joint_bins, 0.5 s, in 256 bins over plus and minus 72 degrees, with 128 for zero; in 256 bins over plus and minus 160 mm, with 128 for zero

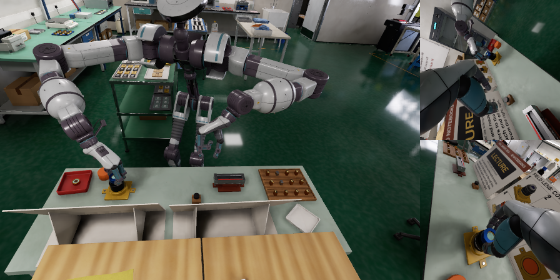R joints 116 45 -105 99 104 -40 -25, 725 -85 102, -2 0 -100, 34 94 0, 39, tips 21 26 153, 30 86 154, 6 85 154. L joints 87 83 -64 133 78 -46 -28, 582 285 212, 41 13 -90, -32 95 -1, 23, tips 22 -28 154, 22 -88 155, 9 -54 92. Torso joints 451. Camera 1249 416 826, -77 -15 -62, -24 97 7

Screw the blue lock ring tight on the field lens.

124 131 132 143 61 120 228 52 128 128 128 128 128 128 128 128 128 128 128 128 128 128 128 128 50 128 128 128 128 128 128 128 128 128 128
